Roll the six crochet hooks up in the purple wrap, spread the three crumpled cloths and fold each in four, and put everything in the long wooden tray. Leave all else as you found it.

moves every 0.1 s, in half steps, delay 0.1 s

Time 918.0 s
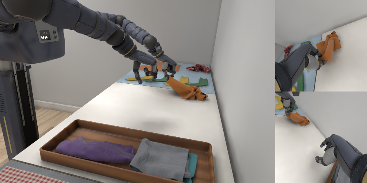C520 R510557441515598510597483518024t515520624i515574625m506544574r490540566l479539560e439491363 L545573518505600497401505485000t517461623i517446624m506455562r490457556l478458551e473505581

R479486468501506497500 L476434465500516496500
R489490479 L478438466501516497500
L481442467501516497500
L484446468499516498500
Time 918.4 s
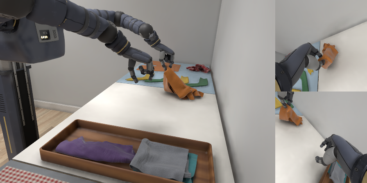C520 R507554435517598510597482515024t515520624i515574625m506544574r490540566l479539560e435491359 L540558511508600497400508497000t517461623i517446624m506455562r490457556l478458551e472501582

L484450468498516496500e501478497
L482450469498516496500
L481450467498516496500
L483450466499516498500
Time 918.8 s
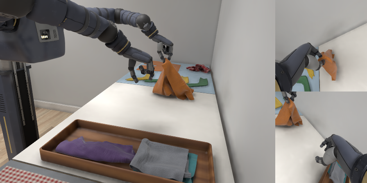C520 R507554436517598509597482515024t515520624i515574625m506544574r490540566l479539560e435491360 L537547504510599495401511509000t517461623i517446624m506455562r490457556l478458551e472497582

L486452467501516497500
L484454468500516496500
R498500501 L481454467498514496500
L484456468499514498500
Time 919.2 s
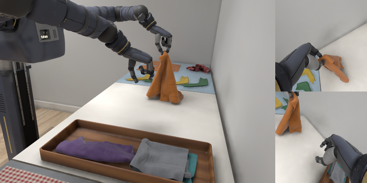C520 R507554436516598509597482515024t515520624i515574625m506544574r490540566l479539560e435491360 L533535495513599493403514522000t517461623i517446624m506455562r490457556l478458551e473494580

L485458470499514498500
L485460470499514498500
L485464472499512498500e505482491
L492478482499508498500e502484495
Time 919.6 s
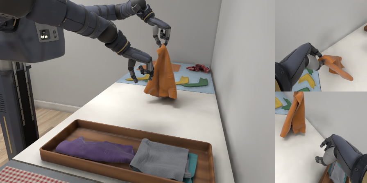C520 R507555436516598509597482515024t515520624i515574625m506544574r490540566l479539560e435491360 L530527489513599492406515532000t517461623i517446624m506455562r490457556l478458551e475491578

hold
L500500500
hold
hold
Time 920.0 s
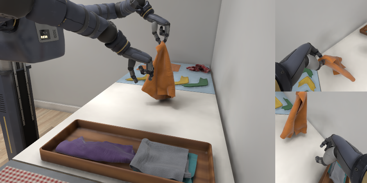C520 R507554436516598509597482515024t515520624i515574625m506544574r490540566l479539560e435491360 L529526488514599491407516533000t517461623i517446624m506455562r490457556l478458551e475490577

hold
R499500498
hold
hold
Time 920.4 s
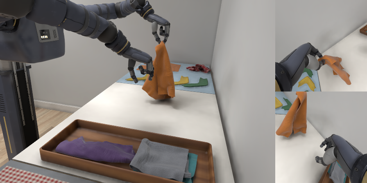C520 R507554435517598510597482515024t515520624i515574625m506544574r490540566l479539560e435491359 L529526488514599491407516533000t517461623i517446624m506455562r490457556l478458551e475490577

hold
hold
hold
hold
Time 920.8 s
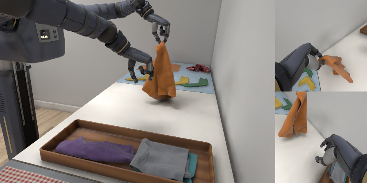C520 R507555435516598509597482515024t515520624i515574625m506544574r490540566l479539560e435491359 L529526488514599491407516533000t517461623i517446624m506455562r490457556l478458551e475490577

hold
hold
hold
hold
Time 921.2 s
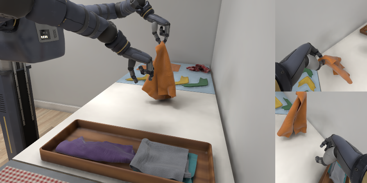C520 R507555435516598509597482515024t515520624i515574625m506544574r490540566l479539560e435491359 L529526488513599491407516533000t517461623i517446624m506455562r490457556l478458551e475490577

hold
hold
hold
hold
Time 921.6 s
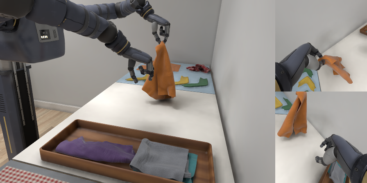C520 R507555435516598509597482515024t515520624i515574625m506544574r490540566l479539560e435491359 L529526488514599491407516533000t517461623i517446624m506455562r490457556l478458551e475490577

hold
R502506504499498503500 L501518508
R503514507499494503500t500501500i500498500 L505536515499502503500
R505516511499494503500i500499500 L506544519500502504500
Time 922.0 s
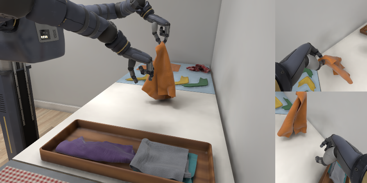C520 R507556436515598509597484517024t515520624i515574625m506544574r490540566l479539560e436491360 L530530489513599491407515533000t517461623i517446624m506455562r490457556l478458551e474492579

R503516512499494503500 L509540520500502504500
R502514510501494502500 L507540521
R503514507501494502500i500499500 L507540521499502503500
R504514509499494503500t500504500i500495499m500500499r500501499l500500499 L508540523499502503500
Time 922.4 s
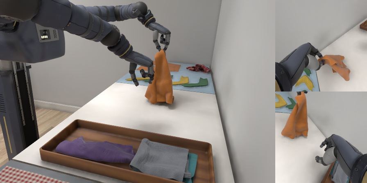C520 R508559438513599510597485520023t515521624i515573626m506543574r490540566l479539560e438493362 L531538493510599491407513534000t517461623i517446624m506455562r490457556l478458551e472496582

R503516512499494503500t500501500i500499500m501500500r500501500l500499500 L508540527499502503500
R503516512499494503500t500504500i500496500l500500499 L509540531499502503500
R502516510499494503500t500499500i500501500m500500501r500500501l500500501 L508540529499502503500
R501514508500494500500 L508540529499502503500
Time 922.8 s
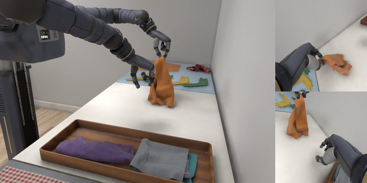C520 R509563441510599510596488526018t516523624i515570625m507543574r490541566l479539559e440494364 L533548500508599490407511536000t517461623i517446624m506455562r490457556l478458551e469499585

R503514507500494500500t499499500 L509540531499504503500
R504514509499494503500i499500500e508498509 L509538531499504503500
R503516512499494503500i500501500e509494511 L508538529497502503500
R503514512499494503500t500505500i500496500m500500499r500500499l500500499e509500511 L508538527497502503500e490502507
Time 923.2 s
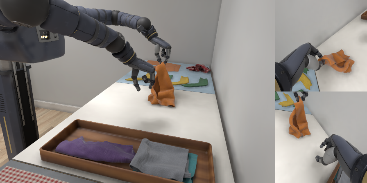C520 R509566443509599510595489530020t515522624i515571625m506543575r490540566l479539560e442494366 L535556506505599488408509538000t517461623i517446624m506455562r490457556l478458551e465502588

R504514509499494503500t500501500i500499500r499500500e508504509 L507536525499502503500
R504514509501494502500t500504499i500495499r500500499 L508534523499502503500
R501516508499494503500t500499500i499500500r500500501 L506538524499502503500
R502516510499494503500m500500501 L509534525499502503500
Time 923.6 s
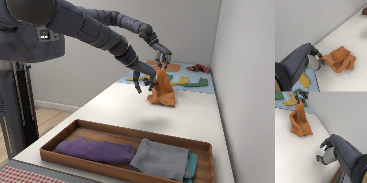C520 R510570445506599509593491535015t515526624i515568625m506543574r490540566l479539559e443495368 L537564512503599487408507540000t517461623i517446624m506455562r490457556l478458551e464503590

R503516512499492503500t500498501i500502501 L507534525499502503500
R504516509499494503500t501503500i501497500m500501500r500500499 L506534524499502503500
R503514507501494502500t500499500i501500500r500500499 L504532520499502503500
Rt500499500i500499500 L503518512
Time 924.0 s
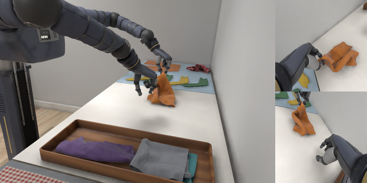C520 R511573447504599509592493539015t515526624i516568625m506544574r490540566l479539559e445497370 L538572517500599487409506541000t517461623i517446624m506455562r490457556l478458551e463505591

R501502502t500499500i499501500m500500501
L499500498
hold
hold
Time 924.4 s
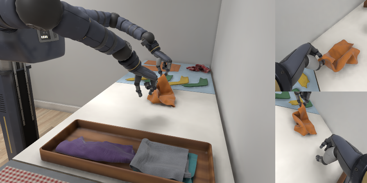C520 R511573447504599510591493540017t515524624i515570625m506544574r490540566l479539559e445497370 L538573517500599487409506541000t517461623i517446624m506455562r490457556l478458551e463505591

hold
hold
L499498498
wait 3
R524508535497500503500
R551516572495500504500e552504584
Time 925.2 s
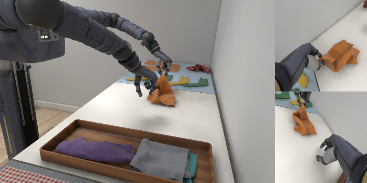C520 R511574448504600509592493540017t515524624i515570625m506544574r490540566l479539559e448497374 L538573517500599487409506541000t517461623i517446624m506455562r490457556l478458551e463505591

R559520584495500504500 L501502502
R554522574497500503500
R545526563497500503500
R538526551497500503500
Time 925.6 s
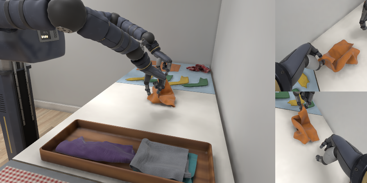C520 R524578465500600506592498540017t515524624i515570625m506544574r490540566l479539559e457501394 L538573517500599486409506541000t517461623i517446624m506455562r490457556l478458551e463505591

R531528541497500503500
R525532533497500503500
R518536525e502544534
R512540517e496556521
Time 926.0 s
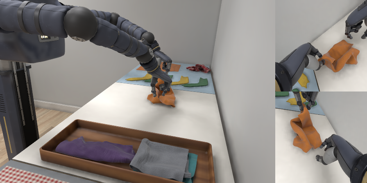C520 R530585473496600504592502540017t515524624i515570625m506544574r490540566l479539559e460509405 L538573517500599487409506541000t517461623i517446624m506455562r490457556l478458551e463505591

R508542508e497554519
R505538507e492548512
R504526505e496536511
R501516502e495524504
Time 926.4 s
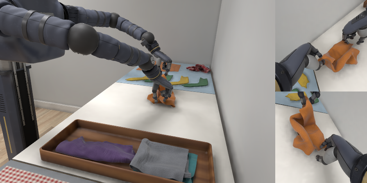C520 R531594476496600504592502540017t515524624i515570625m506544574r490540566l479539559e458520408 L538573517500599487409506541000t517461623i517446624m506455562r490457556l478458551e463505591

R500512500e497520503
R500510500e497516503
R500506500e496516502
R500504500e496514500
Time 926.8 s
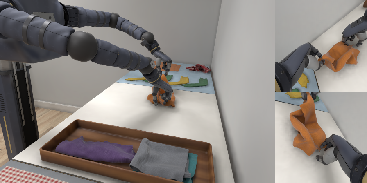C520 R531596476497600504592501540017t515524624i515570625m506544574r490540566l479539559e457524409 L538573517500599487409506541000t517461623i517446624m506455562r490457556l478458551e463505591

Re497508499
hold
hold
R500498500
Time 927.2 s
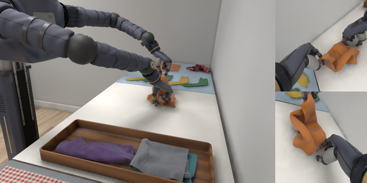C520 R532596476497600504592501540017t515524624i515569625m506544574r490540566l479539559e457525408 L538573517500599487409506541000t517461623i517446624m506455562r490457556l478458551e463505591

R501494502e498508501
R502494505e497512503
R502500505e497512508
R502504505e497514508
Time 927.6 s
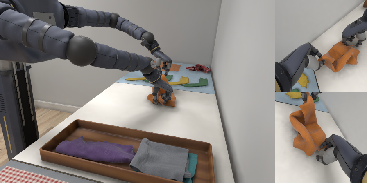C520 R532596477497600504592501540017t515524624i515570625m506544574r490540566l479539559e457526409 L538573517500599487409506541000t517461623i517446624m506455562r490457556l478458551e463505591

R499506503e498512505
R500504500e497510503
R499502498500502500500
R498502496499506503500
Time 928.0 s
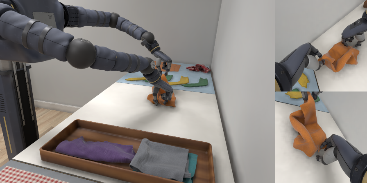C520 R532596477497600504592501540017t515524624i515569625m506544574r490540566l479539559e456528410 L538573517500599487409506541000t517461623i517446624m506455562r490457556l478458551e463505591

R499502494499510503500e497508499
R499502492500514500500
R497502493500520500500
R497502493500524500500
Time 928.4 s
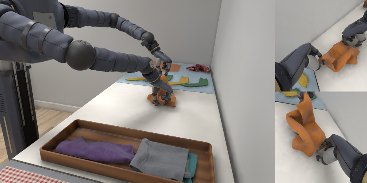C520 R532596476497600505596502527017t515524624i515569625m506544575r490540566l479539559e456530409 L538573517500599487409506541000t517461623i517446624m506455562r490457556l478458551e463505591

R498502495499526498500
R496502495498530496500
R497502497500530496500t500502500i500498500
R499502498501518497500t500504499i500496499m500500499
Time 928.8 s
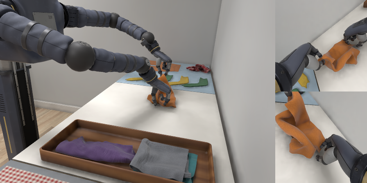C520 R531596475501600505600499507016t515525624i515569625m506544574r490540566l479539559e455531409 L538573517500599487409506541000t517461623i517446624m506455562r490457556l478458551e463505591

R504502498t500502500i500498500m500499500
R504502500t500502500i500498500m500500499
R504502500t501506499i501494499m500500498r500500498l500500499
R504502500t500503501i500497501m500501500r500500501l500500501
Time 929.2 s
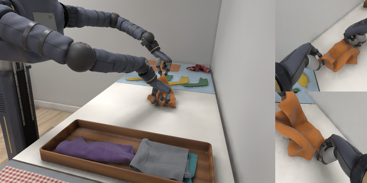C520 R532597475501600505600499506009t516530624i516564624m506543573r490540565l479539559e455531410 L538573517500599487409506541000t517461623i517446624m506455562r490457556l478458551e463505591

R504502500t500504499i500497499r499500500l501500500
R504500500t500509498i501491498m500500498r500500498l501500498
R504502500t501516495i502485495
R504500500i502487496m500500497r500500497
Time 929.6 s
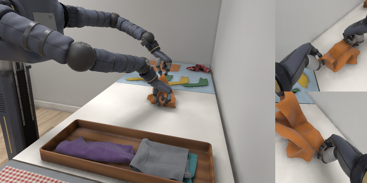C520 R533597475500600505600499506000t516540622i517553622m506544571r490540563l479539557e455531411 L538573517500599487409506541000t517461623i517446624m506455562r490457556l478458551e463505591

R507500501m500500497r500500497l501500497
R507498501t501508498i501493498m500500497
R504500500m500500497r500500497
Rt500509497i501492497m500500497r500500497l500500498
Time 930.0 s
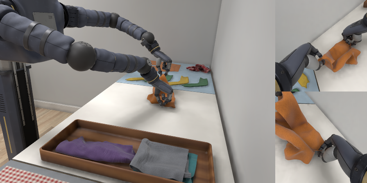C520 R534597475500600505600499506000t516540622i517553623m507544568r490540561l479539555e455531413 L538573517500599487409506541000t517461623i517446624m506455562r490457556l478458551e463505591

Rt501510497i502491497m500500497l500500498
Rm500500497r500501497
Rm500500497l500501498
R500500500t500511496i501490496
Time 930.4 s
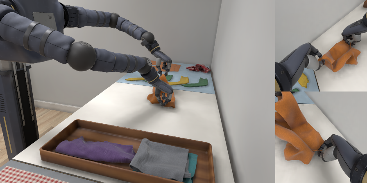C520 R534597475501600505600499506000t516541622i517553623m507544564r490541557l479540552e455531413 L538573517500599487409506541000t517461623i517446624m506455562r490457556l478458551e463505591

Rm500501498r499501499
Ri501489496l500501499
Rr499501499
R500498500r500502499
R499494498t501511496l500501500
R499488498
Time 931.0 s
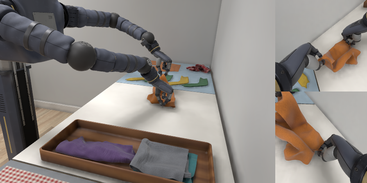C520 R534596475500600505600499506000t516541622i517553624m507545563r490543556l478541551e456531413 L538573517500599487409506541000t517461623i517446624m506455562r490457556l478458551e463505591

R499482498499500498500
R495476498501500497500t501512496
R491468495501502497500e503482477
R488460492501502497500i502489496e502478471
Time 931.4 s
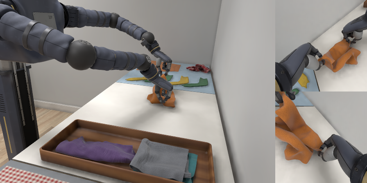C520 R533590474503600506600497506000t516542623i517553624m507545563r490543556l478542551e456528409 L538573517500599487409506541000t517461623i517446624m506455562r490457556l478458551e463505591

R483452490504502498500i502488495e503478466
R482450488504504498500
R479452487502504499500
R477452488502504499500
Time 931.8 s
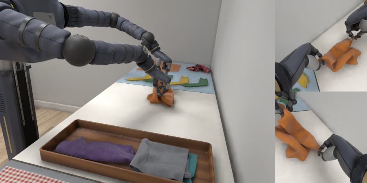C520 R530581472504600507600496503000t516542623i517553624m507545563r490543556l478542551e456524402 L538573517500599487409506541000t517461623i517446624m506455562r490457556l478458551e463505591

R477452488502504499500
R481462491502504499500
R489480496
R497496499500500500500i502488495
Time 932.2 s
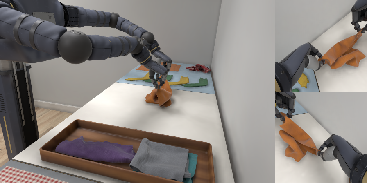C520 R526573470505599509600495501000t516542623i517553624m507545563r490543556l478542551e456521397 L538573517500599487409506541000t517461623i517446624m506455562r490457556l478458551e463505591

hold
hold
hold
hold
R498482496 L502482499500502500500
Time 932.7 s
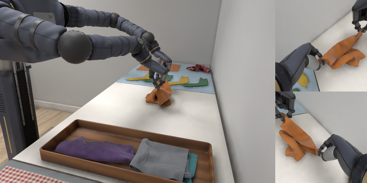C520 R526573470505600509600495501000t516542623i517553624m507545563r490543556l478542551e456521397 L538573517500599487409506541000t517461623i517446624m506455562r490457556l478458551e463505591

R496464491501502497500 L503464497
R494454487503504497500e500474480 L503454492499502498500
R495452483 L503450488498502496500
R497448479501502497500 L505448487498502496500
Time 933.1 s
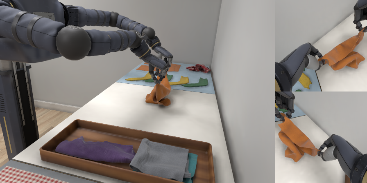C520 R525563467507599510600493499000t516542623i517553624m507545563r490543556l478542551e456517393 L539562515502599486410508543000t517461623i517446624m506455562r490457556l478458551e463503591

R499446478500504496500 L504446485498502496500
R501440471502504495500 L504440479498502496500
R502434464502504495500 L503434472498502496500
R505428456502504495500e489464465 L506428464498502495500
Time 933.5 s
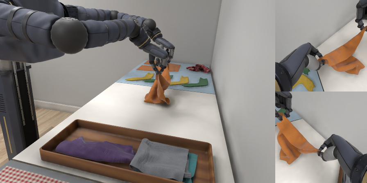C520 R525551462511599510599489496000t516541623i517553624m507545563r490543556l478542551e454511387 L540551511504599485411510544000t517461623i517446624m506455562r490457556l478458551e464500590

R505426452502504495500e489458465 L508426459498502495500
R505432452502504495500 L508432457498500495500e520476480
R507440451499504494500 L508440457498500495500
R508444453499504494500 L509444457497500493500
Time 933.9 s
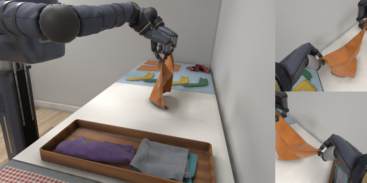C520 R527534450517598511598484493000t516542623i517552624m507545563r490543556l478542551e451504379 L542534501509598482412516544000t517461623i517446624m506455562r490457556l478458551e468496586

R508454453499504494500 L510454458496500495500
R509460455499504494500t501512495 L511460460496500495500
R509466455499504494500 L511466460498500495500
R509470457499502494500 L511470460498500495500
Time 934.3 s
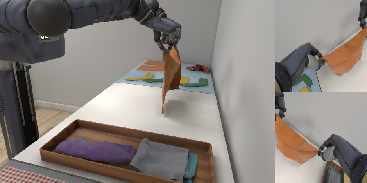C520 R529527441521597510597480490000t516542623i517552624m507545563r490543556l478542551e448500374 L544527493512597480412520544000t517461623i517446624m506455562r490457556l478458551e473493580

R508476459499502494500 L510474463498500495500
R506486473 L505486476
hold
L501500502
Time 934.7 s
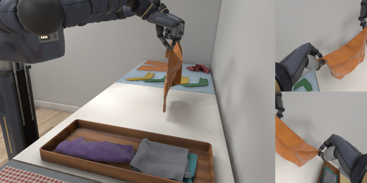C520 R530523435524597510597477489000t516542623i517552624m507545563r490543556l478542551e446500371 L546523487514597479413522543000t517461623i517446624m506455562r490457556l478458551e476492577

hold
R500500500
hold
hold
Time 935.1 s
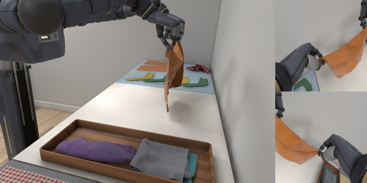C520 R531523435524597510597477489000t516542623i517552624m507545563r490543556l478542551e446500371 L546523488514597479413522543000t517461623i517446624m506455562r490457556l478458551e476492577

hold
hold
hold
hold
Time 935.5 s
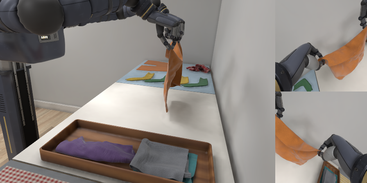C520 R531523435524597510597477489000t516542623i517552624m507545563r490543556l478542551e446500371 L546523488514597479413522543000t517461623i517446624m506455562r490457556l478458551e476492577

hold
hold
hold
hold
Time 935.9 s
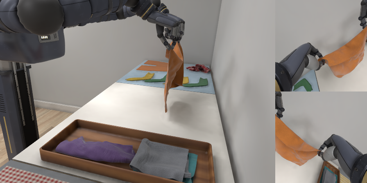C520 R531523435524597510597477489000t516542623i517552624m507545563r490543556l478542551e446500371 L546523488514597479413522543000t517461623i517446624m506455562r490457556l478458551e476492577

hold
hold
hold
hold
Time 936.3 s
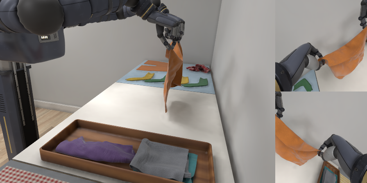C520 R531523435524597510597477489000t516542623i517552624m507545563r490543556l478542551e446500371 L546523488514597479413522543000t517461623i517446624m506455562r490457556l478458551e476492577

hold
hold
hold
hold
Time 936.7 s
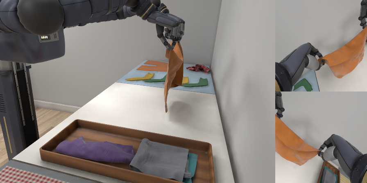C520 R531523435524597510597477489000t516542623i517552624m507545563r490543556l478542551e446500371 L546523488514597479413522543000t517461623i517446624m506455562r490457556l478458551e476492577

hold
hold
hold
hold
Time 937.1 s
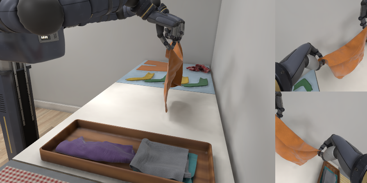C520 R531523435524597510597477489000t516542623i517552624m507545563r490543556l478542551e446500371 L546523488514597479413522543000t517461623i517446624m506455562r490457556l478458551e476492577

hold
hold
hold
hold
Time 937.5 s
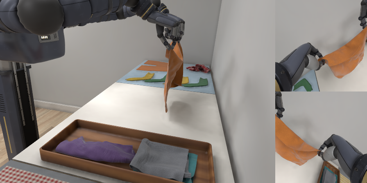C520 R531523435524597510597477489000t516542623i517552624m507545563r490543556l478542551e446500371 L546523488514597479413522543000t517461623i517446624m506455562r490457556l478458551e476492577

hold
hold
hold
hold
